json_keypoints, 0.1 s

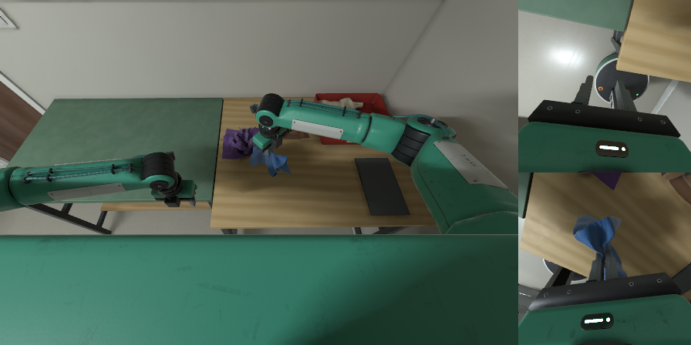R 564 -36 198, 4 -2 -100, 68 -73 5, 4. L 371 245 181, 0 1 -100, 1 -100 -1, 41. Base. Head 0 60. Camera 122 1 814, 50 0 -87, 0 -100 0
{"right": {"points": [559.3, -33.4, 318.0, 556.0, -27.4, 197.5, 572.6, -45.1, 198.7]}, "left": {"points": [370.7, 243.7, 301.0, 370.8, 213.9, 180.8, 370.4, 275.3, 181.3]}, "base": [0.0, 0.0, 0.000], "head": [-0.001, 1.046]}

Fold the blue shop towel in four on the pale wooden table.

{"right": {"points": [567.9, -29.2, 317.0, 566.4, -26.2, 196.6, 582.2, -38.4, 197.7]}, "left": {"points": [370.8, 243.6, 301.2, 370.9, 214.0, 180.9, 370.5, 275.3, 181.4]}, "base": [-0.1, 0.0, 0.000], "head": [0.001, 1.046]}
